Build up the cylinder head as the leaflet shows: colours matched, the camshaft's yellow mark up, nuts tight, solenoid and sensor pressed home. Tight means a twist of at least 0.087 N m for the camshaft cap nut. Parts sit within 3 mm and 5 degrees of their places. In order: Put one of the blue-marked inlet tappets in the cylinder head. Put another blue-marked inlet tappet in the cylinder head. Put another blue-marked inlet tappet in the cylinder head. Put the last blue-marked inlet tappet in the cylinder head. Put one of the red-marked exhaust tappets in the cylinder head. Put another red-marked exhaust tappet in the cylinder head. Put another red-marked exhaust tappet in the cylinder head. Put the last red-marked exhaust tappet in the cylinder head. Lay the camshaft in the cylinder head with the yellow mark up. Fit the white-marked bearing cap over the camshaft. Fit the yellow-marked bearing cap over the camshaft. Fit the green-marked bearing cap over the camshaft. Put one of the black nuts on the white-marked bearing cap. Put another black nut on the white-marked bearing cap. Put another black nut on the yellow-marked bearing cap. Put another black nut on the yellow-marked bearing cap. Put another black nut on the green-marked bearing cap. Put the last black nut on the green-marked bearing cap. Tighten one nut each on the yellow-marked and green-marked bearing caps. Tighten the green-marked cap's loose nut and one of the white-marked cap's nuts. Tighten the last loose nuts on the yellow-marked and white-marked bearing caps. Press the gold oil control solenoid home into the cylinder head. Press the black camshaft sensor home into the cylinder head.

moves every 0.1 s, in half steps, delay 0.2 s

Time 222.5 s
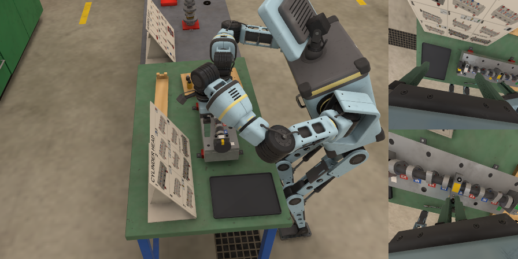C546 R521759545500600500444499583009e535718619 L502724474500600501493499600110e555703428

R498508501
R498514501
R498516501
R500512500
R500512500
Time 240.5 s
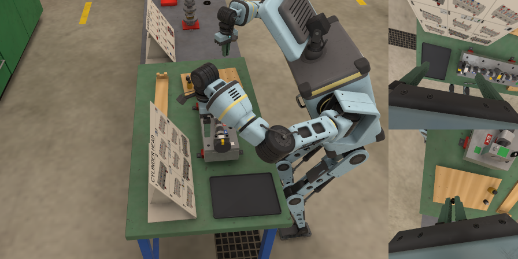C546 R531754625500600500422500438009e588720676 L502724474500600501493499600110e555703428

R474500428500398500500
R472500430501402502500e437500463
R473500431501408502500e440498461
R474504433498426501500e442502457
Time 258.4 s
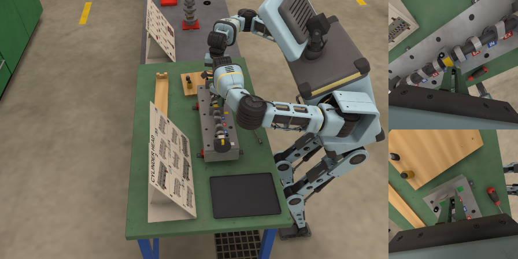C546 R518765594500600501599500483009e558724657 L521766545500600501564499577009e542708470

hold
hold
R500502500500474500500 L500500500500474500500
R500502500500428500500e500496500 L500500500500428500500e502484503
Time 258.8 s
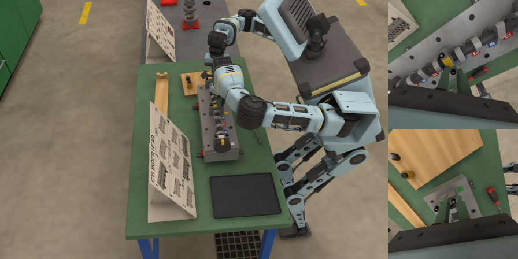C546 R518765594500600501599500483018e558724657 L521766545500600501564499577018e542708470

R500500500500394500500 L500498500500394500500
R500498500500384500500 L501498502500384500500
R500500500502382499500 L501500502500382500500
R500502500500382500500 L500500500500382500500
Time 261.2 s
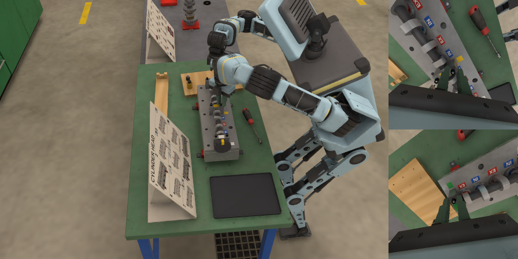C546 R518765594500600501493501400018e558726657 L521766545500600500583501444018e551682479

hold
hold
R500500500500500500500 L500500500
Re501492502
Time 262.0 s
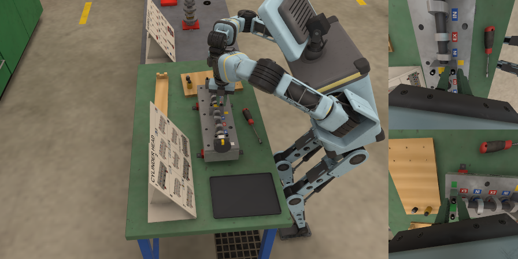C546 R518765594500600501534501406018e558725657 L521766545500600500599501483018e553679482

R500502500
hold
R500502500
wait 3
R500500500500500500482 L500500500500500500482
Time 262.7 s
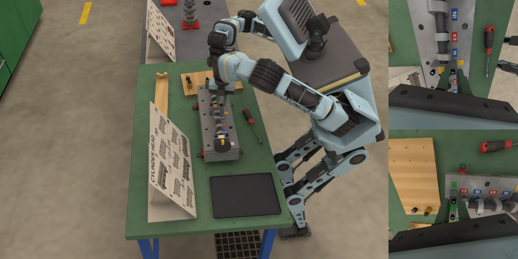C546 R518765594500600501534501406018e558725657 L521766545500600500599501483018e553679482

hold
hold
hold
R499500503500526500500 L502500499500526500500
R499500503500572500500 L502500499500572500500
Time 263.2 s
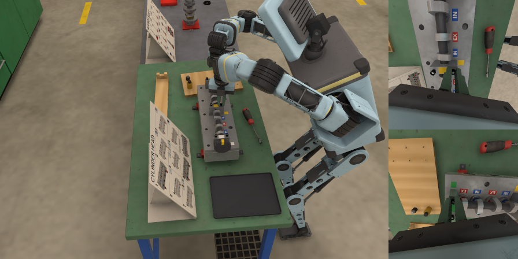C546 R518765593500600501534501406009e558725657 L521766545499600500599501483009e553679482

R499500503500606500500 L500500500500604500500
R499500503500618500500 L500500500500618500500
R499500503500620500500e500494500 L500500500500618500500
R499500503502620499500 L500500500500618500500
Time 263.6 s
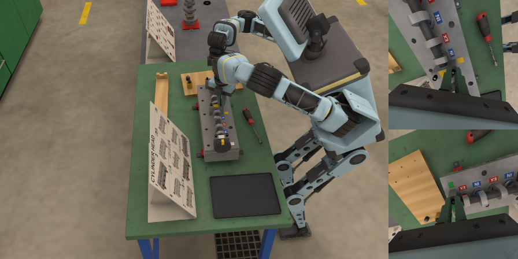C546 R518765593500600500491500400009e558726657 L521766545500600501582501442009e551682479

R499500503502620499500 L500500500500618500500e488522486
R499500503502620499500 L498500501500616500500
R499500503500620500500 L498500501500618500500
R501500504500618500500 L498500501500618500500
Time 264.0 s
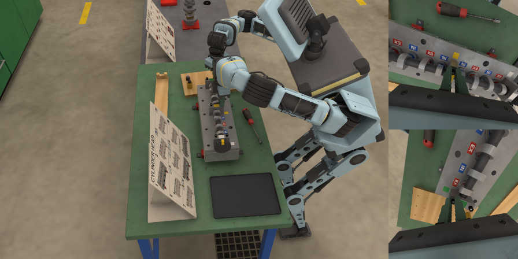C546 R518765593501600500418501443009e558725657 L521766545500600501508501400009e548689475

R501500504502620499500 L498500501500618500500
R501500504502618499500e500494500 L498500501501616502500
R501500504502620499500 L499500503501618502500
R501500504502620499500 L499500503500618500500
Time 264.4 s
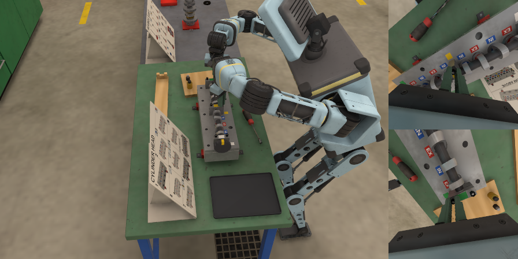C546 R518765593500600500401500516009e558726657 L521766545500600500436500423009e545695473

R501500504502620499500 L499500503500618500500e495518496
R502500503502620499500e500494500 L499500503500618500500
R502500503502620499500 L499500503500618500500
R502500503502618499500 L501500502500618500500
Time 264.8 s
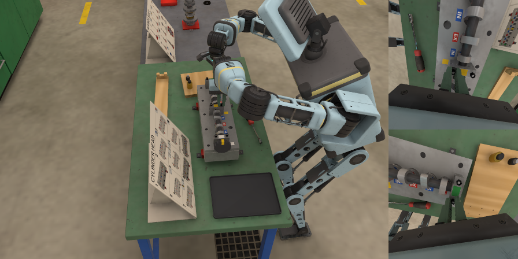C546 R518765593500600500458500591009e558726657 L521766545500600500400500510009e544699471

R502498503502620499500 L501500502500618500500
R501498502502620499500e500494500 L501500502500618500500
R501498502502620499500 L501500502499618498500
R501498502502618499500 L501500502499616498500
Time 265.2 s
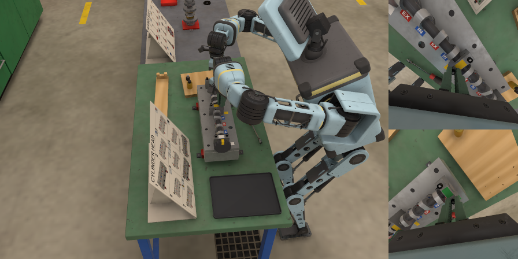C546 R518765593500600500543500590009e558725657 L521766545499600500443499582009e543703470

R501498502500620500500 L501500502500618500500
R501498502500620500500e502496503 L501500502500620500500
R501498502500590500500 L501500502500592500500
R501498502500546500500 L502500499500546500500
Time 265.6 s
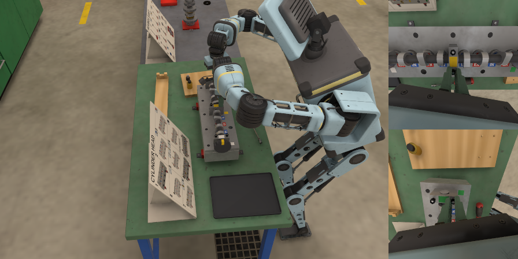C546 R518766593500600501594500535009e558725657 L521766545500600501516500599009e542707470

hold
hold
R501498502502500499510 L502498499500500500510
R501498502502500499509 L500498500498500501509
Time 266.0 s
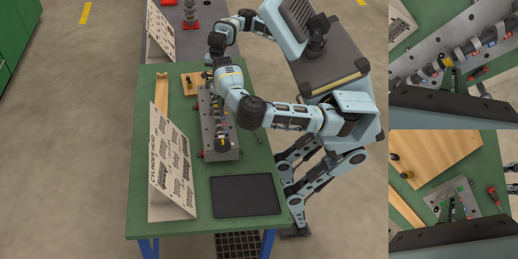C546 R518766593500600500598500483009e558724657 L521766545500600501564499577009e542709470

R500498500500498500500 L500500500
hold
R500500500500492500500 L500500500502492499500
R500500500500452500500 L500500500502450499500e501490502
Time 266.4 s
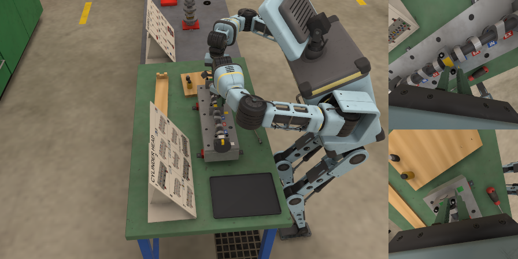C546 R518765594500600501598500482018e558724657 L521766545499600500564500577018e542708470

R500500500500408500500 L500500500500406500500
R500500500500386500500 L500500500500388500500
R500500500500382500500 L500500500500384500500
R500502500500382500500e500496500 L500500500500382500500e501482502
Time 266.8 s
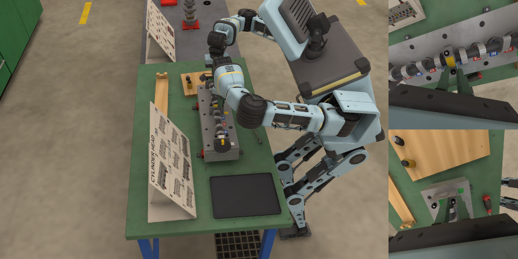C546 R518765594500600501599500517018e558724657 L521766545500600500533500594018e542707470

R500500500500382500500 L501498502500382500500
R500500500500382500500 L500498500502382499500
R500500500500384500500 L500500500502384499500e506478501
R500500500500382500500 L499502498500382500500
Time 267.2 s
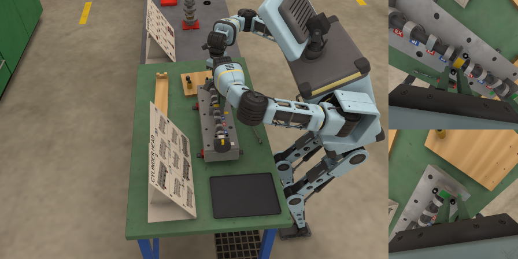C546 R518765594500600501550499587018e558724657 L521766545500600500449500586018e542704471

R500500500500382500500 L500498500500382500500
R500500500499382498500e500498500 L501498502500382500500
R500500500499382498500 L500500500500382500500
R500500500500384500500 L500500500500384500500
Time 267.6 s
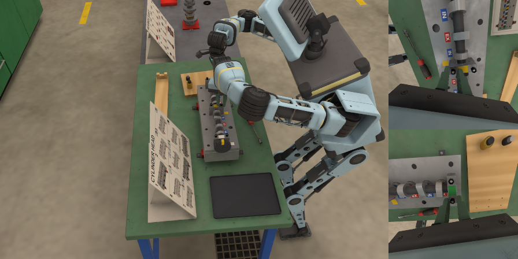C546 R518765594500600501466499594018e558725657 L521766545500600500401500517018e544700471

R500500500500382500500 L500500500500382500500
R500500500500382500500 L500500500500382500500e511470509
R500500500500382500500e501496502 L500500500500382500500
R500500500498382501500 L501500502500384500500
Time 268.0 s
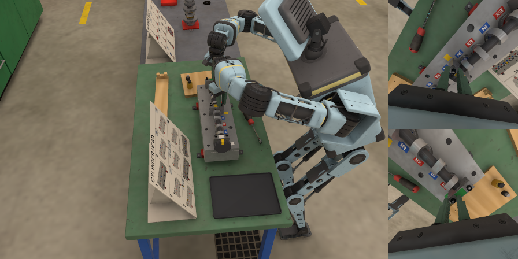C546 R518765594501600501406500535018e558725657 L521766545500600500423500436018e545696473

R500498500498380501500 L500498500500382500500
R500502500499382498500 L500500500500382500500
R500500500502384499500 L500500500500382500500
R500500500500384500500e501496502 L502500499500384500500
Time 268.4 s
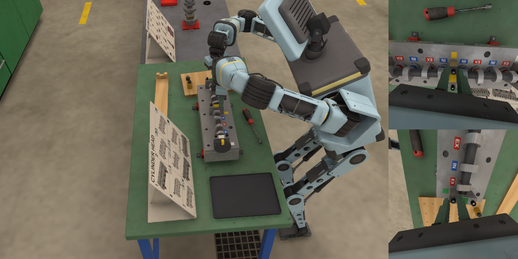C546 R518765594500600500414500450018e558725657 L521766545500600500500500400018e547689475

R500500500500382500500 L500498500500382500500
R500498500500382500500 L501500502500382500500e520468523
R500500500500388500500 L501500502500390500500
R500500500500430500500 L500500500500432500500
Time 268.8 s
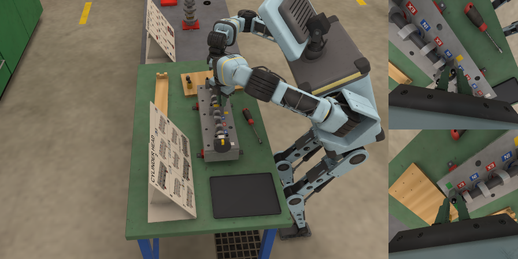C546 R518765594500600501482501402018e558725657 L521766545500600500576501436018e550684478

R500500500 L500500500500474500500
R500500500500496500500 L499500498
hold
hold
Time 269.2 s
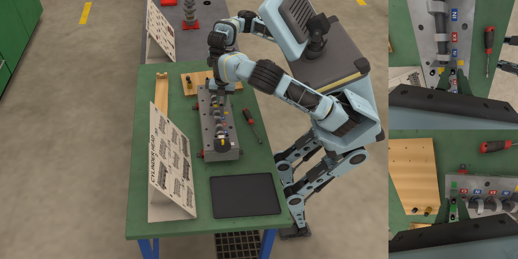C546 R518765594500600501534501406018e558726657 L521766545499600500599501484018e553680482

R500500500500500500482 L500500500500502500482
L500500500
hold
hold
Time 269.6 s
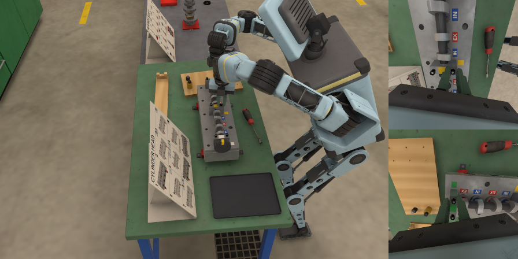C546 R518765594500600501535501406014e558726657 L521766545499600500599501483010e553680482

R498500501500510500500 L502500499499508498500
R498500501500550500500 L502500499499548498500
R498500501500592500500e500494500 L502500499500592500500
R499500503502614499500 L500500500500614500500
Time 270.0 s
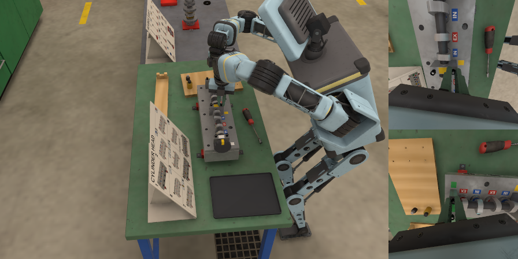C546 R518765593500600500533500405009e558726657 L521766545499600500598501481009e553680481

R499500503502620499500 L500500500500618500500
R499500503501620502500 L500500500500618500500
R499500503501620502500 L500500500500618500500
R499500503502620499500e501494502 L498500501500618500500e489524491
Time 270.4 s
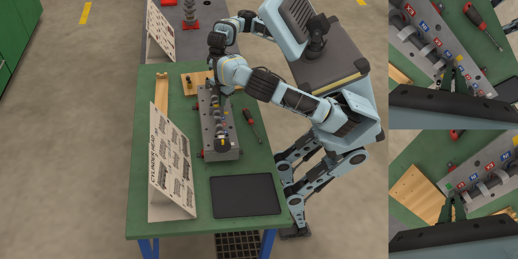C546 R518765593501600500469501405009e558726657 L521766545499600500567501425009e549686477

R499500503502620499500 L498500501500618500500
R501500504502620499500 L498500501500618500500
R501500504502620499500 L498500501500618500500
R501500504502622499500e501496502 L498500501500618500500
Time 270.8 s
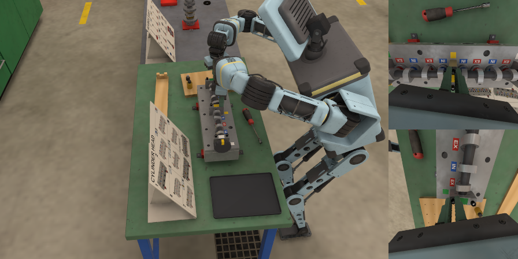C546 R518765593500600500404500472009e558725657 L521766545500600500475500403009e546691474

R501500504502620499500 L499500503500616500500
R501500504502620499500 L499500503500618500500
R501500504502618499500 L499500503500616500500e495516496
R502500503502620499500 L499500503500618500500
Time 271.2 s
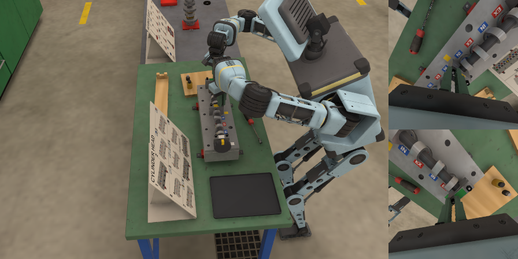C546 R518765593500600500418500557009e558725657 L521766545500600500410500457009e544697472

R502500503502620499500 L499500503500620500500
R502500503502618499500 L499500503500618500500
R502500503502620499500e498494501 L501500502500618500500
R502500503502622499500 L501500502500618500500e496514498
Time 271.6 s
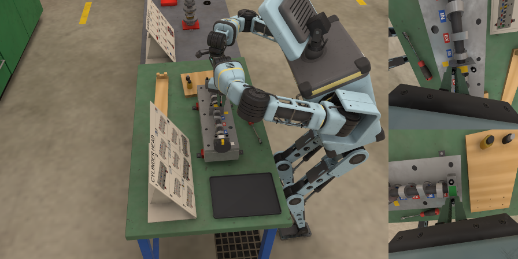C546 R518765593500600500489500599009e558725657 L521766545500600500409500541009e543701471

R502500503502620499500 L501500502500618500500
R501500502502620499500 L501500502500618500500
R501500502502618499500 L501500502500616500500
R501500502502618499500 L501500502500618500500
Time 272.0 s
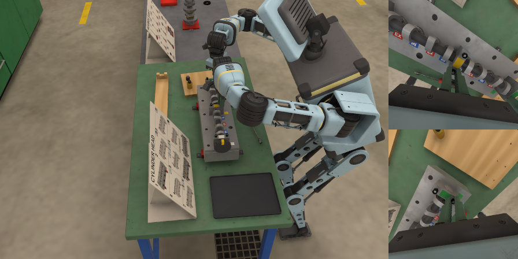C546 R518765593500600500570500571009e558724658 L521766545499600500474499596009e542705470

R501500502502610499500 L503500501499612498500e498510501
R501498502500568500500 L502500499499568498500
R501498502500526500500 L502500499500526500500
hold
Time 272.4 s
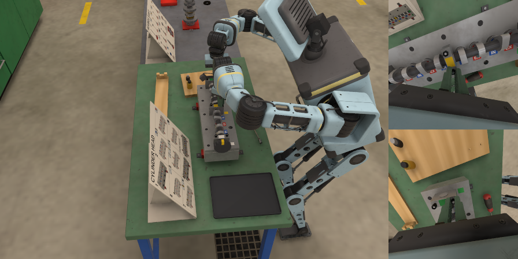C546 R518765594500600501600500494009e558724657 L521766545500600501555500584009e542708470

hold
R500498500502500499510 L502500499499498498510
R500498500502500499509 L502500499499498498509
R500500500500498500500 L500500500500500500500
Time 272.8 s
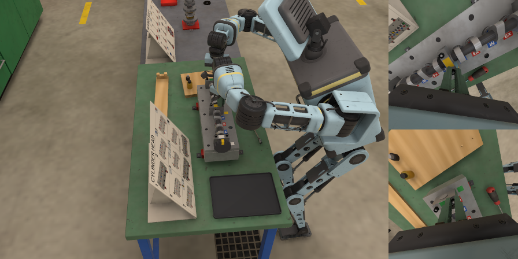C546 R518765594500600500598500483009e558724657 L521766545500600501564500577009e542709470

hold
R500500500500492500500 L500500500500492500500
R500500500500452500500 L500500500500452500500
R500500500500408500500 L500500500500408500500
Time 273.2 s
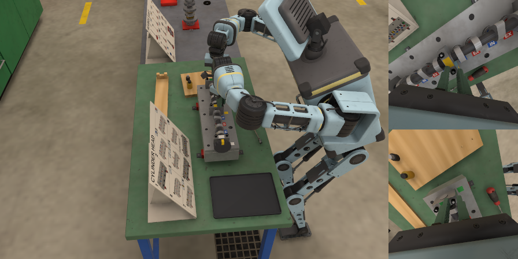C546 R518765594500600501599500483018e558724657 L521766545500600501564499577018e542709470

R500500500500386500500e501496502 L500500500500386500500e502482503
R500500500500382500500 L500498500500382500500
R500500500500382500500 L501498502500382500500
R500500500500382500500 L501500502500382500500
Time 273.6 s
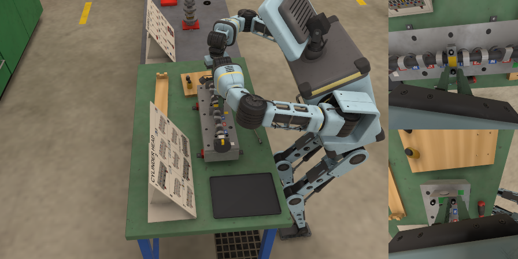C546 R518765594500600501592499538018e558724657 L521766545500600500513500599018e542707470

R500500500500382500500 L500500500500382500500e504482502
R500500500499382498500 L499500498500382500500
R500500500499384498500 L500500500500384500500
R500500500500384500500 L500500500502384499500e505480504
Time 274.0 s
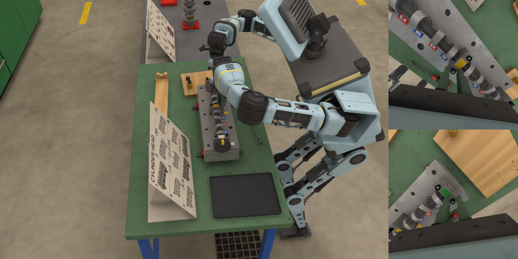C546 R518765594500600501530499595018e558725657 L521766545500600500432500573018e543703471

R500500500498382501500e501496502 L500498500501382502500
R500500500500380500500 L500500500500380500500
R500498500500382500500 L500498500500382500500
R500502500500382500500 L500502500500382500500
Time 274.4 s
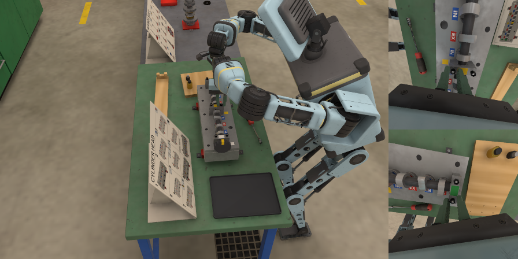C546 R518766594501600501447500585018e558725657 L521766545500600500400500496018e544699472

R500500500500382500500 L500500500500382500500
R500500500500382500500e501496502 L501500502500382500500e511472509
R500500500499382498500 L502500499500382500500
R500498500499382498500 L500498500500382500500
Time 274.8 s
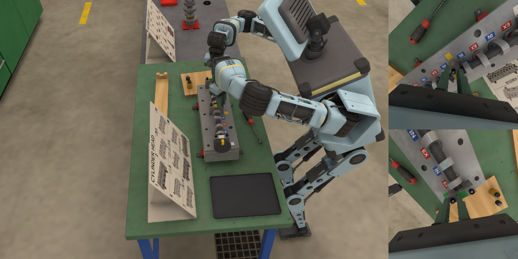C546 R518765594500600501401500513018e558726657 L521766545500600500439500420018e545695473

R500500500500382500500 L500498500500382500500
R500500500500384500500 L500500500500384500500
R500500500500382500500e501498502 L500500500500382500500e517468518
R500500500500382500500 L500500500500384500500
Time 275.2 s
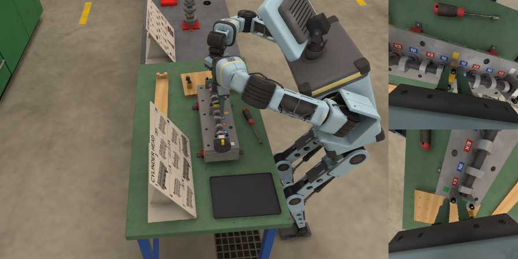C546 R518765594500600501426501433018e558726657 L521766545500600500522500402018e547689475

R500500500500382500500 L500500500500384500500
R500500500499390498500 L503500501500390500500
R500500500499430498500 L500500500500430500500
R500500500500476500500 L500500500500476500500
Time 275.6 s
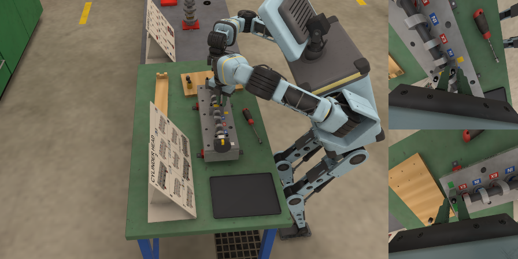C546 R518765594500600501504501400018e558726657 L521766545500600501589501454018e551683479

hold
hold
R500500500500500500482 L500500500500500500482
hold
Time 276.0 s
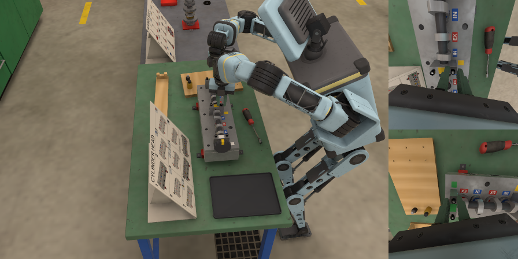C546 R518765594501600501535500406018e558726657 L521766545499600500599501483018e552680481

hold
hold
hold
hold
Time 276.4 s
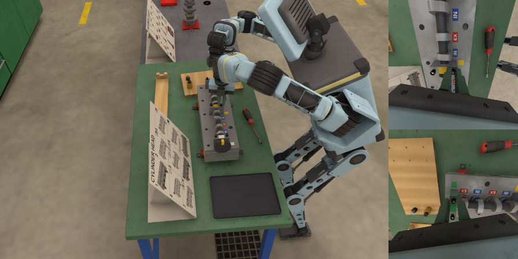C546 R518765594501600501535501406018e558726657 L521766545499600500599501484009e552680481

R499500503500508500500 L502500499499508498500
R499500503500546500500e501494502 L502500499499544498500
R499500503500586500500 L502500499500582500500
R499500503503608501500 L500500500500600500500
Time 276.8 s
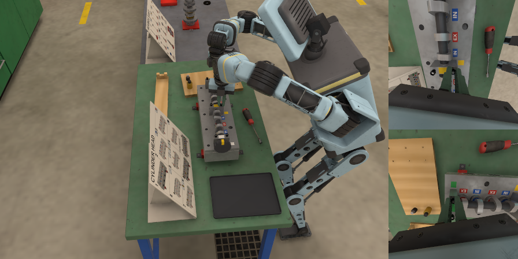C546 R518765593501600500533500406009e558726657 L521766545499600500598501482009e552681481

R499500503503610501500 L500500500500602500500
R499500503500610500500e501496502 L500500500500604500500e487520487
R499500503500612500500 L500500500500604500500
R499500503500614500500 L500500500500604500500
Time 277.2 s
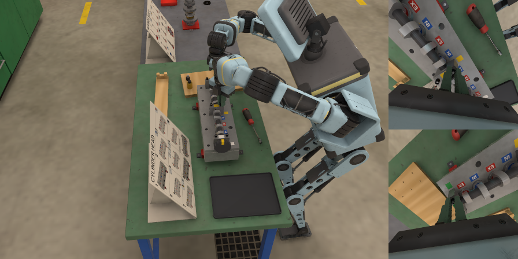C546 R518765593500600501464501407009e558726657 L521766545500600500566501425009e549686477

R499500503502612499500 L498500501500604500500
R499500503502612499500e500494500 L498500501500604500500
R499500503502612499500 L498500501500604500500
R499500503503612501500 L498500501500604500500
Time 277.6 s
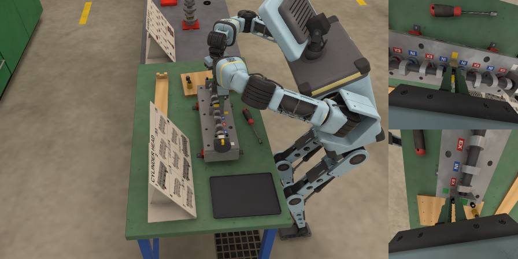C546 R518765593501600500407501462009e558726657 L521766545500600500495500400009e547691474

R499500503503612501500 L498500501500604500500
R499500503500610500500 L499500503500604500500
R499500503500610500500e501494502 L499500503500602500500e495516496
R499500503502612499500 L499500503500604500500
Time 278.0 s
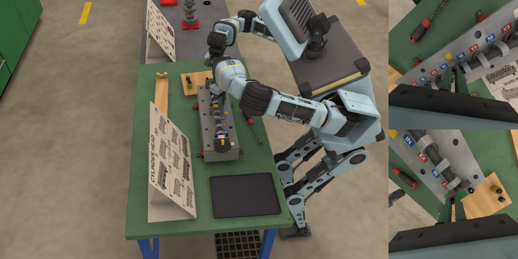C546 R518765593500600501410500543009e558725657 L521766545500600500426500432009e545696472

R499500503502612499500 L499500503500604500500
R501500502502610499500 L499500503500604500500
R501500502501612502500 L499500503500604500500
R501500502500610500500e501494502 L499498503500604500500e496512498
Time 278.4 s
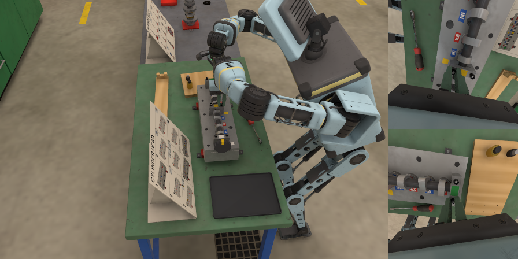C546 R518765593501600500469500595009e558725657 L521766545499600500400499502009e543700471

R501498502500608500500 L501498502500602500500
R501498502502594499500 L501498502500588500500
R501498502502580499500 L501498502499578498500
R501498502500570500500 L501498502499570498500
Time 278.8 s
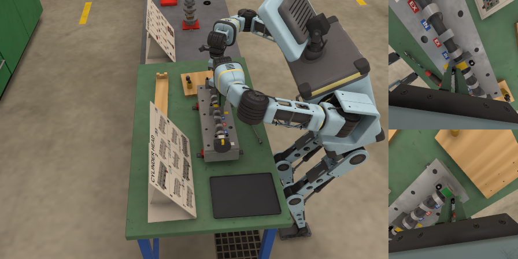C546 R518765593500600500547500588009e558725657 L521766545499600500429499570009e543703470

R501498502500570500500 L501498502500570500500
R501498502500570500500e501494502 L501498502500570500500
R501498502502564499500 L501498502500566500500
R501498502502542499500 L501498502500542500500
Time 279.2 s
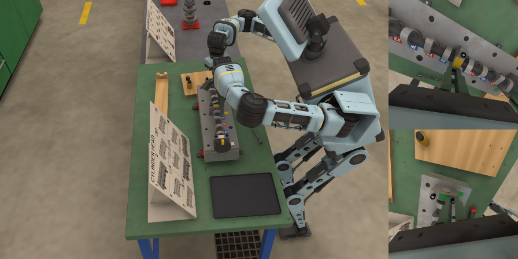C546 R518765593500600500583500555009e558725657 L521766545500600500470500595009e542706470

hold
R501498502500504500500 L501500502500504500500
hold
R501498502500502500511 L501500502500502500510
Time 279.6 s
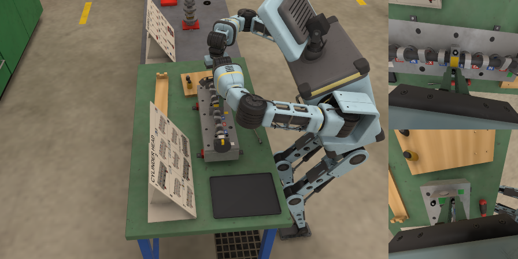C546 R518765594501600501598499522009e558724657 L521766545500600500506500600010e542707470

hold
hold
hold
R499500498500498500500 L501498497e502492499
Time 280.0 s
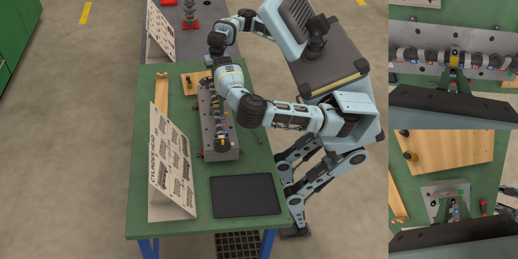C546 R518765594500600501598499521020e558724657 L521766545500600500507500600020e542707470

R499488498500492500500 L501484497500496500500
R500478500500480500500 L500470500500490500500
R500478500500458500500 L499468498500480500500
R500482500498438501500 L498470494500470500500
